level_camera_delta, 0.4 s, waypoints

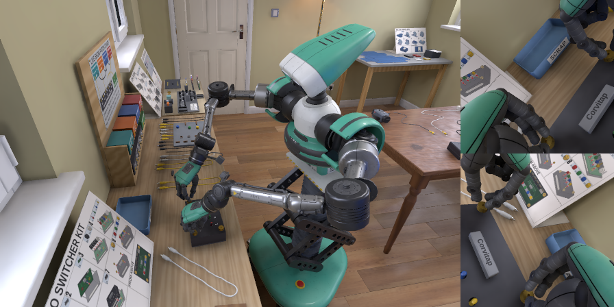R -152 723 820, 0 100 0, -69 0 -72, 4, tips 15 37 124, 24 56 125, 6 57 125, -10 40 66, -21 39 59. L -112 722 659, 0 100 0, 99 0 -15, 4, tips 15 -37 124, 24 -57 126, 6 -56 125, -10 -40 65, -21 -39 59. Base. Camera 805, 0 54 84, 100 -1 0

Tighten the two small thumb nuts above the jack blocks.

R497500501500430500499t500500501i500501500m500500500r500500500l500500500 L497499501500429500501t500500500i500500500m500500500r500500500l500500499 B500500500
